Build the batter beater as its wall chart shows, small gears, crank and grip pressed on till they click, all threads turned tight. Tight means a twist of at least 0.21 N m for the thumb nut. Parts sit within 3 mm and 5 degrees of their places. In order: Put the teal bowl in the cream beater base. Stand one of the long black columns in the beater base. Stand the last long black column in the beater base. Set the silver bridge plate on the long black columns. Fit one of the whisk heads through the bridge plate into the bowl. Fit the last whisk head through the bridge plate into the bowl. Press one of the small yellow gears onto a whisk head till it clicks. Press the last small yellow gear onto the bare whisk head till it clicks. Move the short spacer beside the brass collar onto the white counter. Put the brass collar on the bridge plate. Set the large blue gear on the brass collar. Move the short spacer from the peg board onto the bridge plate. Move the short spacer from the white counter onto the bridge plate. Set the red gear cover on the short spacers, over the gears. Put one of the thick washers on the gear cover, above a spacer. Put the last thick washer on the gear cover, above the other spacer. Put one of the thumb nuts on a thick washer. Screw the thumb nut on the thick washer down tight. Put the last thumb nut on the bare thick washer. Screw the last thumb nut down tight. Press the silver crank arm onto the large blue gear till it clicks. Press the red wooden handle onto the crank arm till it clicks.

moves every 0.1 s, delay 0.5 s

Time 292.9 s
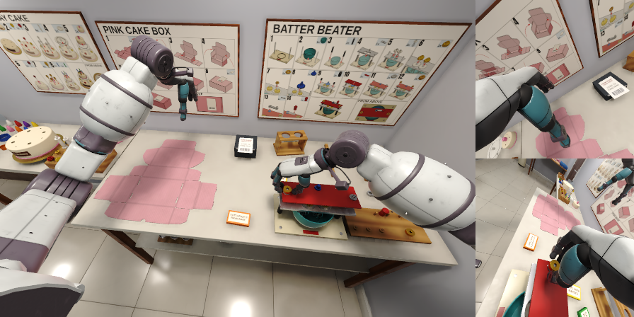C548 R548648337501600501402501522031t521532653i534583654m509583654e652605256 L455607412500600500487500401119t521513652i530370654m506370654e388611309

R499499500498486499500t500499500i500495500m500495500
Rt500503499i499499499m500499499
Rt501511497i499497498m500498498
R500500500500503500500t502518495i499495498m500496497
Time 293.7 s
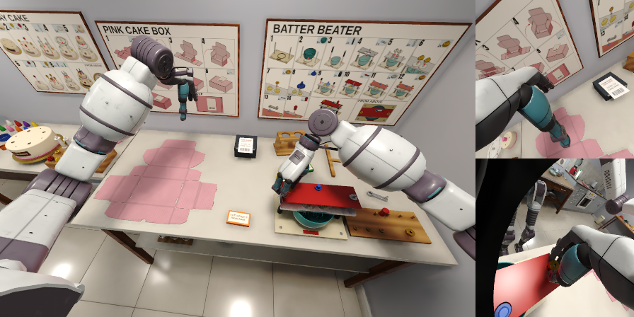C548 R548648338500600500418500442022t521535653i533578654m509578654e640606276 L455607412500600500487500401119t521513652i530370654m506370654e388611309

R500499499501549501500t502516496
R499499499502546501500
R499499499502544501500
R499499500502543501500
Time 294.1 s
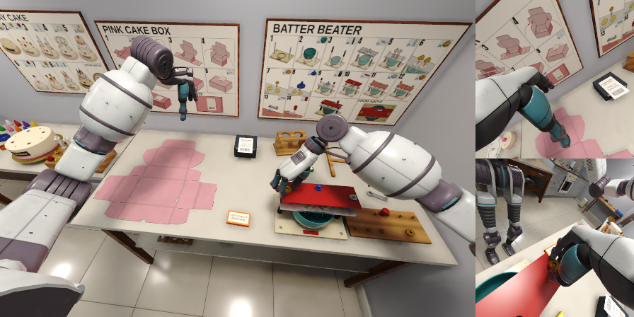C548 R548648338502600499401502485020t521537653i533578654m509577654e647606265 L455607412500600500487500401119t521513652i530370654m506370654e388611309

R499499500502542501500
R499499500502543501500
R499499500501545500500
R498499501501548500500
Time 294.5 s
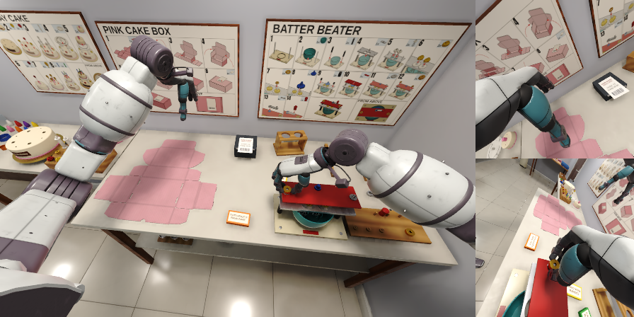C548 R548648337501600499414502551020t521537653i533578654m509577654e654605251 L455607412500600500487500401119t521513652i530370654m506370654e388611309

R499499501501550499500t502515496m500495498
R499499501501536499500t501507498i500497499m500498499
Rt500501500i500501500m500501500
R499500501501501498500t501500500
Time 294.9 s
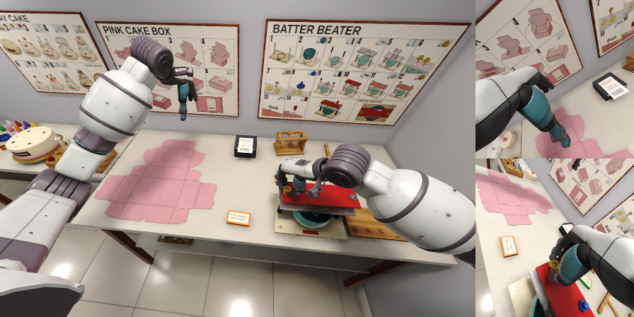C548 R548648337500600499460501592020t521537653i533578654m508577654e650613247 L455607412500600500487500401119t521513652i530370654m506370654e388611309

R500500501501496499500t501500500i500502500m500501500
R500500500500482499500i500502500m500501500
R500500500499464499500t501499500i500503500m500502500
R501500501500454500500t501498499i500502500m500503500
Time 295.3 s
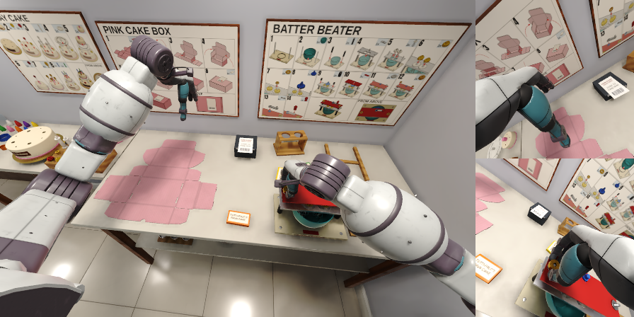C548 R548648337499600499508501600022t520535653i534578654m509578654e640626250 L455607412500600500487500401119t521513652i530370654m506370654e388611309

R501500501500452501500m500502500
R501499500499454502500t500499500m500502500
R501499501499456502500i500501501m500502501
R500499501499457502500i500502501
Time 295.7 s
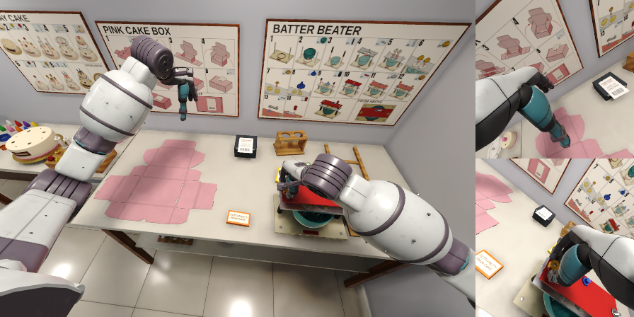C548 R548648337501600499482501598026t521534653i533581654m509579654e646620249 L455607412500600500487500401119t521513652i530370654m506370654e388611309

R500500501499457501500
R501499501499457501500m500501500
R500500500499455501500
R500500500499452500500t500501500i500499500m500499500
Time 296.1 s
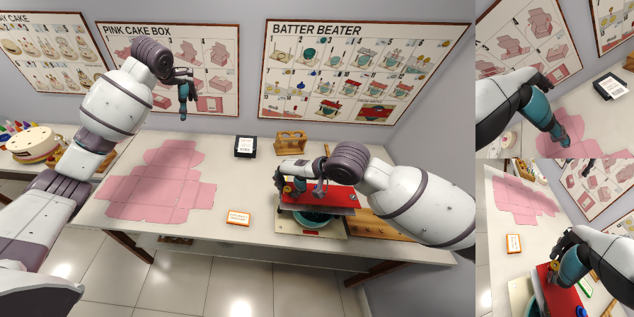C548 R548648338502600500425501566029t521532653i533582654m509582654e654606249 L455607412500600500487500401119t521513652i530370654m506370654e388611309

R499500501498449499500t500504500i500496500m500495500
R499499501498449499500t500505500i500495500
R499499501498463500500t500505500i500495500m500495500
R499499500499483499500t500501500i500499500m500499500
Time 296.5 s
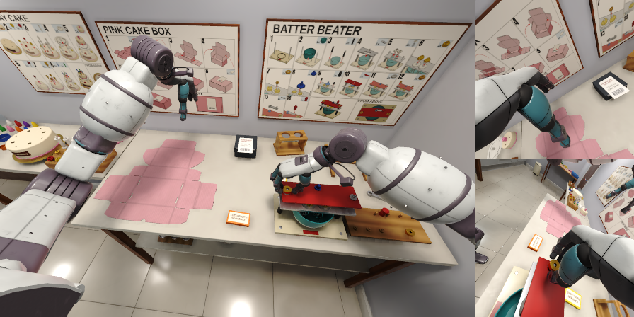C548 R548648338500600501400500508031t521532653i533583655m509583655e652604259 L455607412500600500487500401119t521513652i530370654m506370654e388611309

Rt500507498i500497499m500497499
Rt500514496i499494498m500495497
hold
R500500500499515500500t501514496
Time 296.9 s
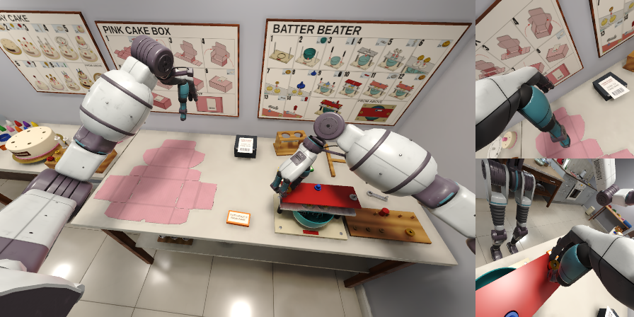C548 R548648337499600501416500445023t522535654i534579655m509579655e642605274 L455607412500600500488500401119t521513652i530370654m506370654e388611309

R500500500500536500500t501515496i499495498m500494498
R500499499501549500500t501516496i499494498e528496459
R500499499501552501500
R500499499501549502500
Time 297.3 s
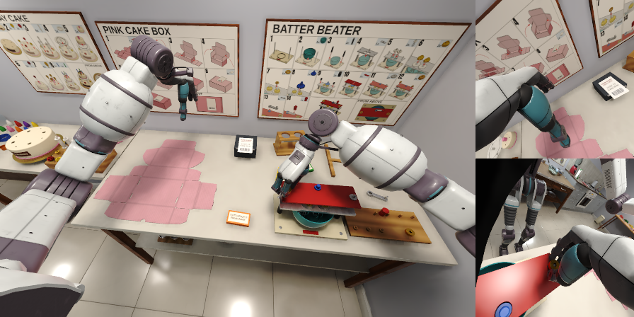C548 R548648338500600500418500442021t522536653i533577654m509577654e641605276 L455607412500600500487500401119t521513652i530370654m506370654e388611309

R499500500501545502500
R499500500502542501500
R499499500502541500500
R499499500501542500500
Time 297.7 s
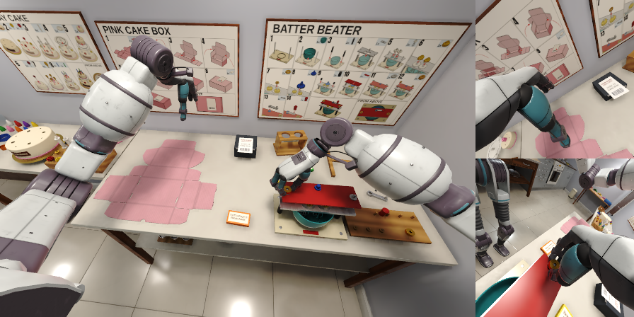C548 R548648338502600499400502501019t521537653i534577654m509577654e650604262 L455607412500600500487500401119t521513652i530370654m506370654e388611309

R499500500501543500500t504515495
R499500501502544500500
R499500501502546500500
R499499501501550499500
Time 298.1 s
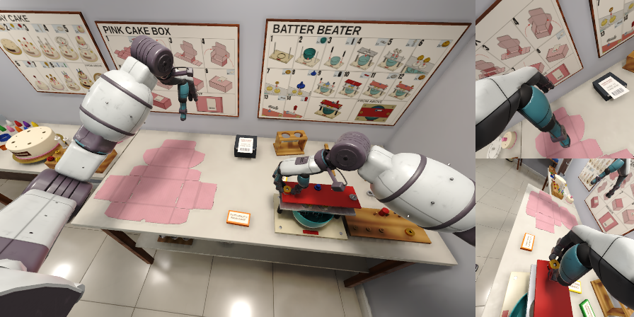C548 R548648338501600499420501560019t520537653i534577654m509577654e655604251 L455607412500600500487500401119t521513652i530370654m506370654e388611309

R499499501501542499500t502509498i499497499m500497499
Rt500501500i500499500m500499500
R499499501500504498500t500499500i500501500m500501500
R500500500500498498500
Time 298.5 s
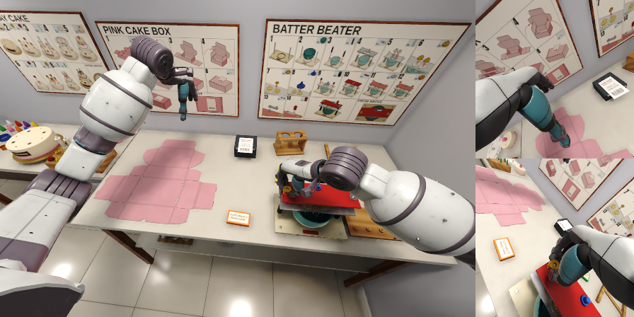C548 R548648338499600499472500596019t521537653i534577654m509577654e650614248 L455607412500600500487500401119t521513652i530370654m506370654e388611309

R500501500500488499500t501500500i500502500m500501500
R500501500499469499500i500502500m500502500
R500500500499456500500t500498500i500503500m500503500
R501499501500453501500
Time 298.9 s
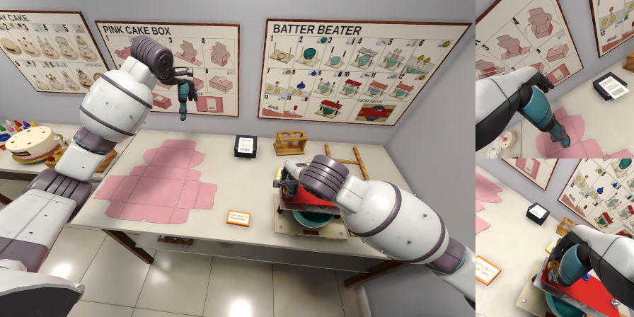C548 R548648338499600500508500600022t520535653i534577654m509577654e642623251 L455607412500600500487500401119t521513652i530370654m506370654e388611309

R502499501500454501500
R502500501499456501500i500501500m500502500
R501500501499457501500i500502500
R500500501499457502500m500502500
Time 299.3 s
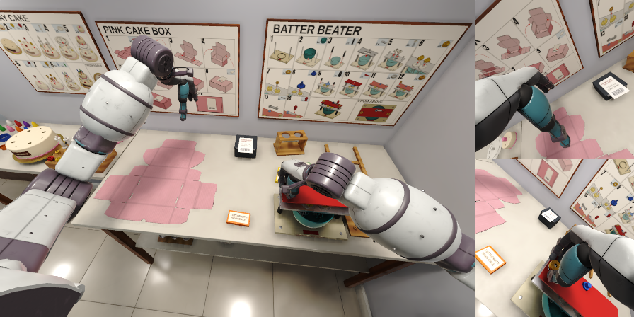C548 R548648337502600499470501596026t521533653i534580654m509580654e649615249 L455607412500600500487500401119t521513652i530370654m506370654e388611309

R500500501499457501500
R500500500499456501500t501500500
R500500500498453500500
R499500500498450500500t500502500i500499500m500498500
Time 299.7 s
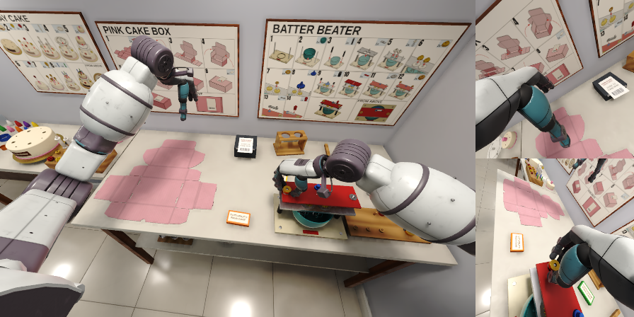C548 R548648338502600500419501558029t521533653i534582654m509582654e655603251 L455607412500600500487500401119t521513652i530370654m506370654e388611309

R499499501498448500500t500504500i500497500m500496500
R499499501499456499500
R499499501499475499500t500504500i500497500m500496500
Rt500499500i500497500m500496500
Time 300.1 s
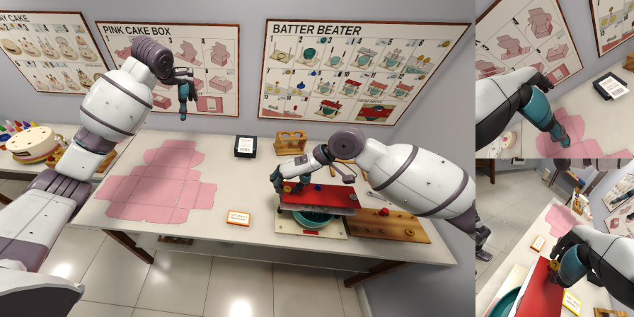C548 R548648338500600501400500498030t521533653i534583654m509584654e651602261 L455607412500600500487500401119t521513652i530370654m506370654e388611309

Rt499500500i500501500m501500500
Rt500506498i499499499m500499499
Rt501512497i499497499m500497498
Rt501507499i500498500m500498499
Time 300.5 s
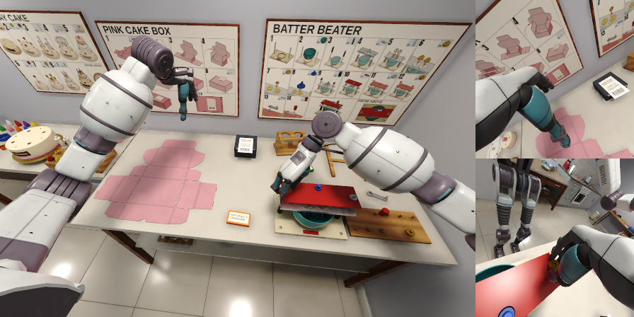C548 R548648338499600501418500443024t522536653i534580654m509579654e642603275 L455607412500600500488500401119t521513652i530370654m506370654e388611309

R499500500500517500500t501506499i500498500m500498499
R499500499500538500500t501508498i500497499m500497499
R500500498500549500500t501510497i499496499e529496459
R501500498501551501500t503512497i499495499m500497499
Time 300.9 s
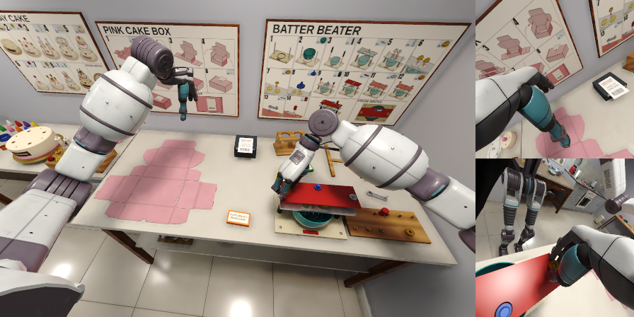C548 R548648338500600500418500443022t521537653i533579654m509578654e641603276 L455607412500600500487500401119t521513652i530370654m506370654e388611309

R500500499501549501500t504514497i499494499m500496499
R499499499502545501500t505515496i499493498m500495498
R499500499502543501500
R499500499502542501500t504516496i499492498m499494498
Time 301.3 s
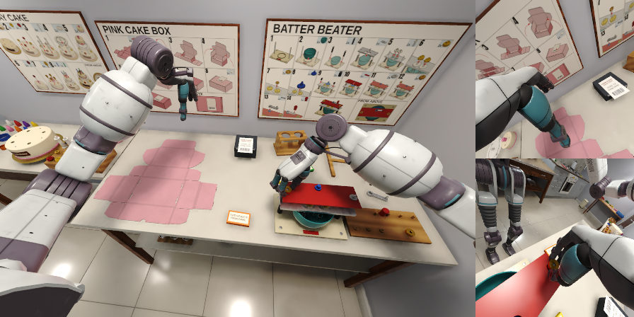C548 R548648338502600499401501483020t520537652i534579654m509576653e648603266 L455607412500600500487500401119t521513652i530370654m506370654e388611309

R499499499502542501500
R498500499501543501500
R498500500501545500500
R498500500501547500500
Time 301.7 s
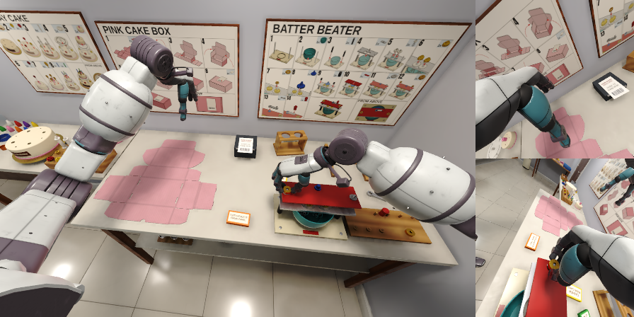C548 R548648338501600499412502548019t520538652i534579654m509576653e655601253 L455607412500600500487500401119t521513652i530370654m506370654e388611309

R498500500502550499500t506516495
R498500500501540499500t503508498i499496499m500497499
R498500501501519499500t501500500i500501500m500499500
R498500501501503498500t501499500m500501500
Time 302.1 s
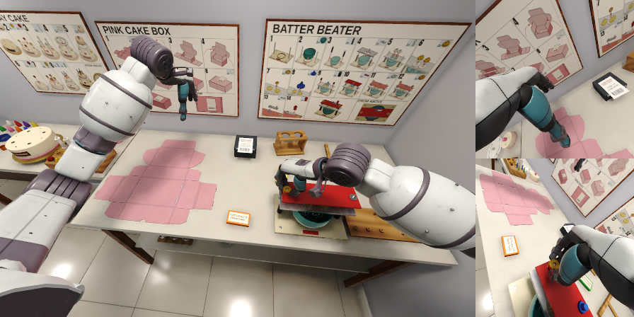C548 R548648337500600498457501590019t519538653i534579654m508575653e653608249 L454607412500600500487500401119t521513652i530370654m506370654e388611309

R499500500500497499500i500502500
R499500500500486499500t502500500i500502500m500501500
R499500501500468499500i500502500m500501500
R500500501500456500500t501498500i500503500m500503500
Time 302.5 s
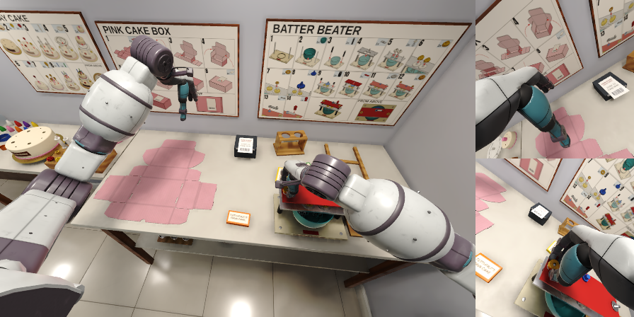C548 R548648337499600500508500600020t518537653i534578654m508576653e643621252 L455607412500600500487500401119t521513652i530370654m506370654e388611309

R501500500500453501500t501498500i500502500m500504500
R501499500500454501500t502500500i500498500m501502501
R501499501499456501500m501502501
R501499502499460501500i500496500
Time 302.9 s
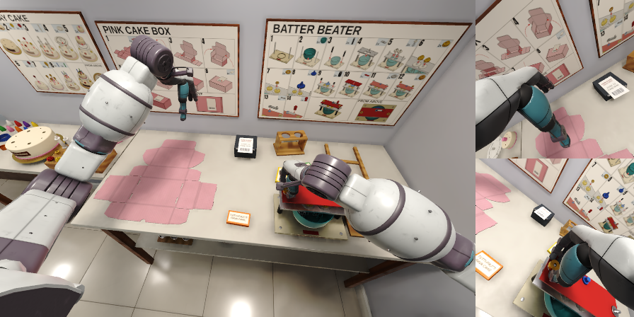C548 R548648337501600500485500599024t519535653i534581654m508578654e647616250 L455607412500600500487500401119t521513652i530370654m506370654e388611309

R501499502499474502500i500496500m500501500
R501499501499489502500i500496500
Ri500496500
Rt500505499i499499499m500498499
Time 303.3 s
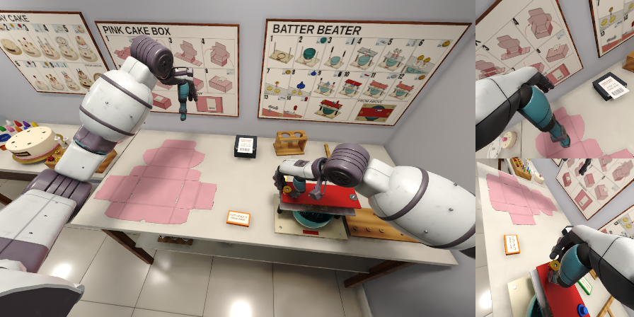C548 R548648337502600500427501569027t521534653i534580654m509581654e655603250 L455607412500600500487500401119t521513652i530370654m506370654e388611309

R500501500500501500500t501510498i499497499m500495499
R500501500500507500500t501514497i499495498m500493498
R500500501500515500500t501515496i499493498m499494498
R500500501500519500500t502518495i499491497m499494498
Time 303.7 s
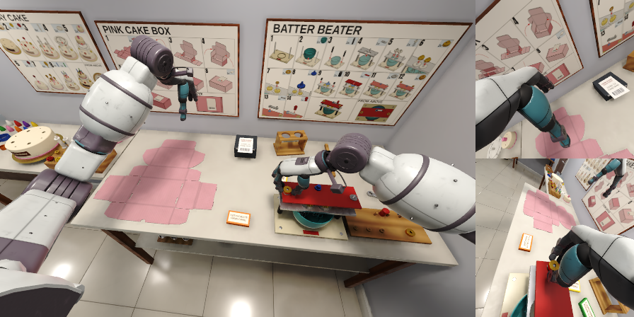C548 R548647337500600500413500550026t521533653i534577655m509582654e656600252 L455607412500600500487500401119t521513652i530370654m506370654e388611309

R500500501500520500500t504522493i498489496m499493497
R501500502501520500500t505525492i498487496m500492497
R501500502501520500500t507528490i497486495m500490496
R501500502501520500500t507532488i497484494m500489495
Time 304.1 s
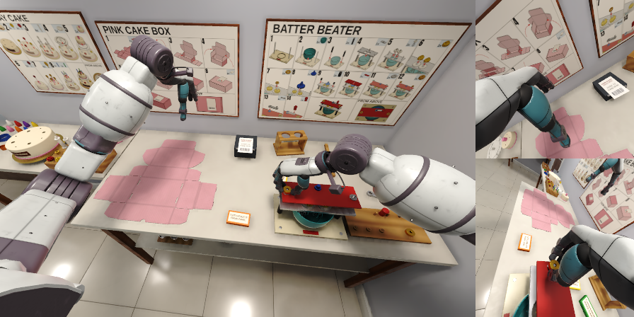C548 R548648337500600500419500558020t520537653i534577654m509577653e656601251 L455607412500600500487500401119t521513652i530370654m506370654e388611309

R501500502500520499500t508533487i496483494m499488494e494509501
R501500502500514499500
hold
hold
